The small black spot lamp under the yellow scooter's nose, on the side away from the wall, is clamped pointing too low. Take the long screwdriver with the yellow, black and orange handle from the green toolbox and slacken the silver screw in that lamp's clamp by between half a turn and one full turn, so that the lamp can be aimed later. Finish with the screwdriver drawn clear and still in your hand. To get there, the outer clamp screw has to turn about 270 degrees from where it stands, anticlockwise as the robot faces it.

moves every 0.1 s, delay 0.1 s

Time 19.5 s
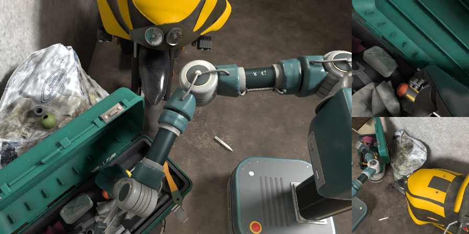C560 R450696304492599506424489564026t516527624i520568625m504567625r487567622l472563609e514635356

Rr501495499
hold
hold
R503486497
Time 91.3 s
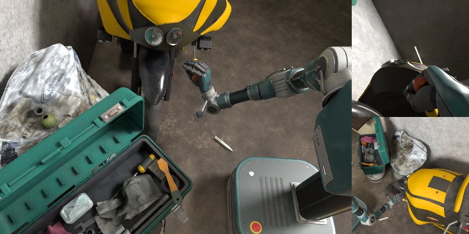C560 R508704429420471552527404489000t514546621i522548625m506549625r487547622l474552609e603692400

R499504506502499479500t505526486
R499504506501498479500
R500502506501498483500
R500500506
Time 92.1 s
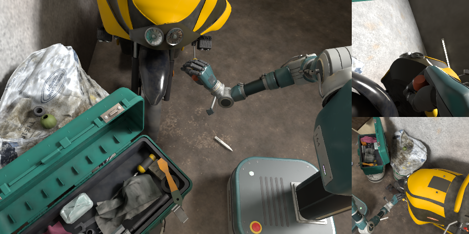C560 R507708429414500551492401487000t514546621i522549625m506549625r487547622l474552609e616684408

R501495505501499512500
R501495503500499516500
R502495501500499516500
R501496497500499512500
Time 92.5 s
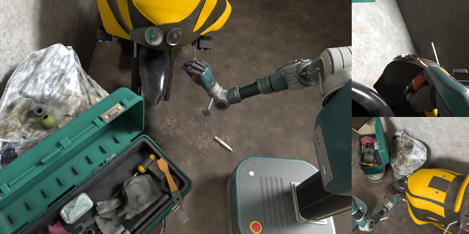C560 R508706429416483552512401488000t514546621i522548625m506549625r487547622l474552609e610689403

R501497491500499506500
R502500480498498502500
R503503470495498499500e509503493
R503508468490496497500
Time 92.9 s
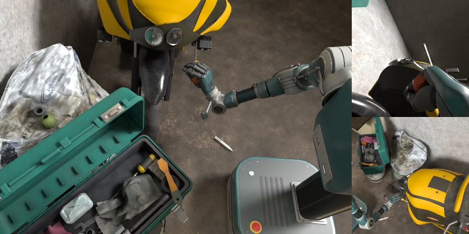C560 R508705425416480551517402490000t514546621i522548625m506549625r487547622l473552609e609690401

R504511474485495495500
R505514483482494494500
R505514490481494494500
R505514495481494494500
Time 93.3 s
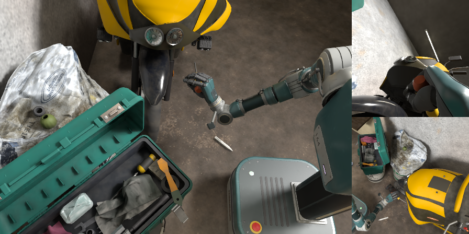C560 R510712415411499547509402515000t514546621i522548625m506549625r487547622l473552609e616691398

R505514498481495494500
R505515500482495494500
R505517500482495494500
R505518501482494495500e509492508
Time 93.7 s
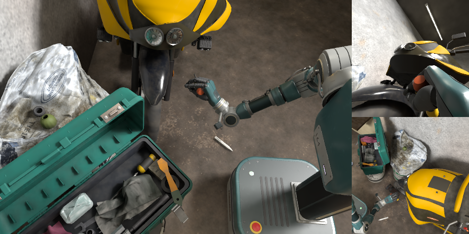C560 R511718414409516539500407537000t514546621i522548625m506549625r487547622l473552609e621689398

R505519502481494494500
R504520503481494494500
R504522502481495494500
R504522503482495494500
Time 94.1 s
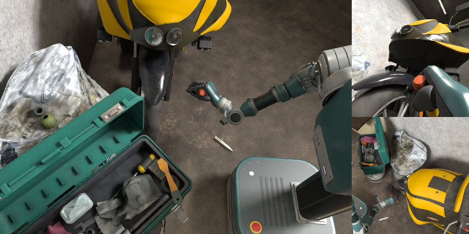C560 R513728415409533523488423562000t514546621i522548625m506549625r487547622l473552609e625686401

R505523503482494494500
R504524504481494494500
R504525504481494494500
R504525505481495494500
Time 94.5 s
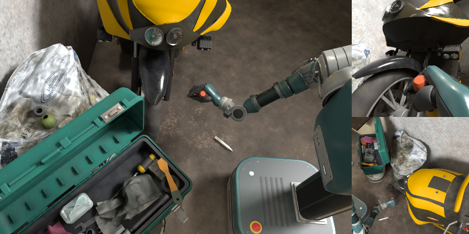C560 R515738416411545506476443579000t514546621i522548625m506549625r487547622l473552609e626683405

R505526505482495494500
R504527505482494494500
R504527505482494493500
R504527505481494493500e489492514
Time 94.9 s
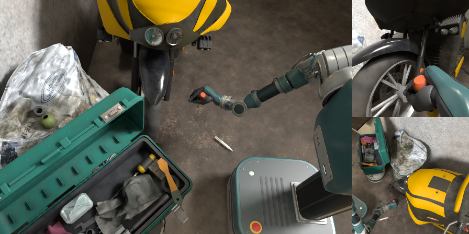C560 R516748417414550489467464587000t514546621i522548625m506549625r487547622l473552609e625680408

R504527505482495494500l501499499e487493513
R503522504485496495500
R502516502490497496500
R501508501495498498500l500501500
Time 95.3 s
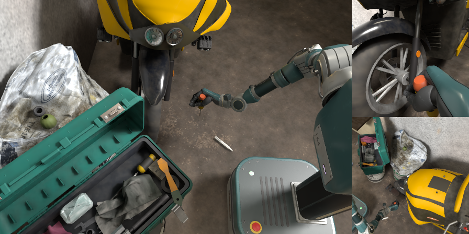C560 R518758418420552471460488591000t514546621i522548625m506549625r487547622l474551608e621678412

hold
hold
hold
R500500499l499501500
R500504499e500505501
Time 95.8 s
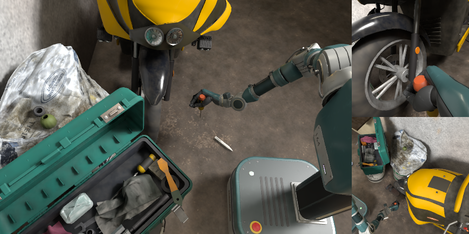C560 R518760418421552469458490590000t514546621i522548625m506549625r487547622l474552608e620678413

R500511500e500512501
R500517500e500518501
R501522500e499522499
R501527499e497525497
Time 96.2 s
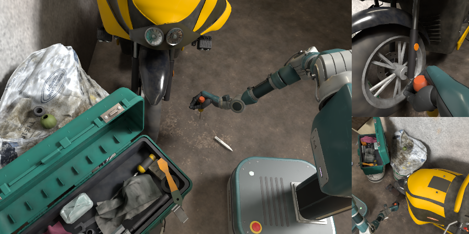C560 R518765418421552469458490590000t514546621i522548625m506549625r487547622l473553608e620682413

R500526499e497525498
R499522500e499523500
R500520500e500522501
R501521500e500522500
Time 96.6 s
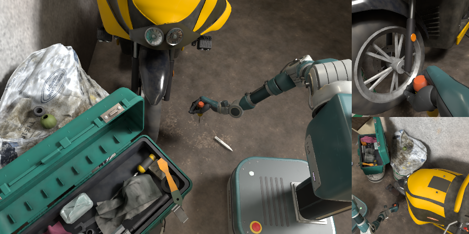C560 R518777418421552469458490590000t514546621i522548625m506549625r487547622l473553608e619694412

R501521500e500521500
R500521500e499522500
R500521500t506527485e499522500
R500520500e500521501
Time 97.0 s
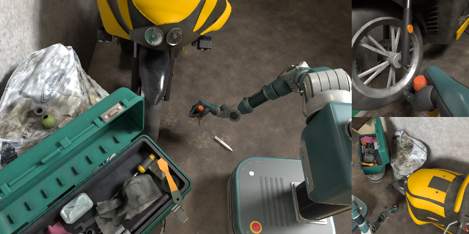C560 R518786418421552469459490590000t514546621i522548625m506549625r487547622l473553608e619703412

R500520500e500521501
R500521500e500522500
R500521500e500522500
R500521499e500522500
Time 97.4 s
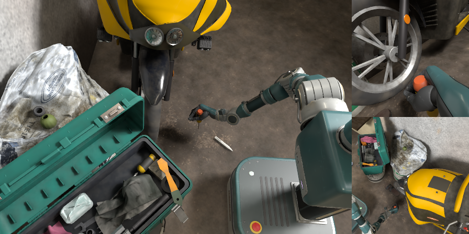C560 R518794418421552469459490590000t514546621i522548625m506549625r487547622l473553608e619711412

R500520500e500522501
R500520500e501522501
R500518500e502520502
R500513499e502515502
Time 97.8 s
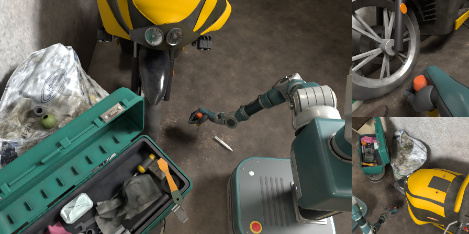C560 R518802418421552469459490591000t514546621i522548625m506549625r487547622l473553608e619718413

Re501508501
hold
hold
hold
hold
